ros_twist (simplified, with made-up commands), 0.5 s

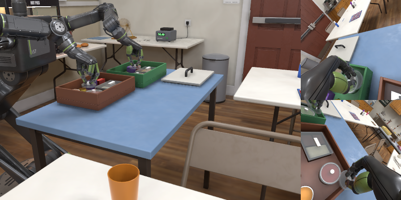R 453 -205 118, -1 -2 -100, 95 31 -1, 6, tips 15 36 124, 24 55 126, 6 58 125, -10 43 56, -22 42 51. L 548 122 123, 1 0 -100, -84 -54 0, 6, tips 15 -36 124, 24 -56 125, 5 -59 125, -10 -42 56, -22 -42 51. Base. Camera 956 -1178 417, -23 91 -34, 97 24 -1

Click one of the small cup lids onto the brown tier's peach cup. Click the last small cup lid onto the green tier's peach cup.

right_twist: {linear: {x: -0.002, y: 0.002, z: 0.001}, angular: {x: 0.00, y: 0.00, z: 0.00}}
right_gripper: {position: 0.000}
right_thumb: {thumb_x: 0.000, thumb_y: 0.000, thumb_z: 0.000}
right_index: {index_x: 0.000, index_y: 0.000, index_z: 0.000}
right_middle: {middle_x: 0.000, middle_y: 0.000, middle_z: 0.000}
right_ring: {ring_x: 0.000, ring_y: 0.000, ring_z: 0.000}
right_little: {little_x: 0.000, little_y: 0.000, little_z: 0.000}
left_twist: {linear: {x: -0.002, y: 0.002, z: 0.000}, angular: {x: 0.00, y: 0.00, z: 0.00}}
left_gripper: {position: 0.000}
left_thumb: {thumb_x: 0.000, thumb_y: 0.000, thumb_z: 0.000}
left_index: {index_x: 0.000, index_y: 0.000, index_z: 0.000}
left_middle: {middle_x: 0.000, middle_y: 0.000, middle_z: 0.000}
left_ring: {ring_x: 0.000, ring_y: 0.000, ring_z: 0.000}
left_little: {little_x: 0.000, little_y: 0.000, little_z: 0.000}
cmd_vel: {linear: {x: -0.191, y: 0.102}, angular: {z: -0.003}}
